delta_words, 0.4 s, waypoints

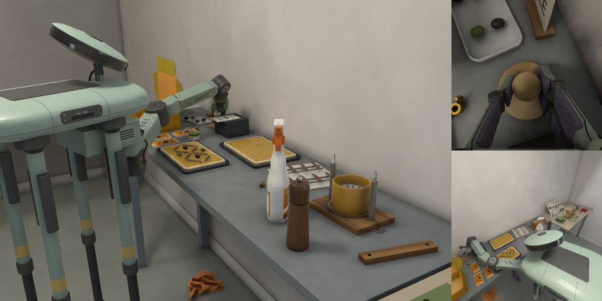R -59 578 2138, -11 82 55, 98 0 20, 33. Base. Camera 621, -1 33 94, 100 3 0

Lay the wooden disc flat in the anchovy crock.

R left 10 up 153 near 16 tipaway 4 cw 9 tipright 10 close 15 B500500500
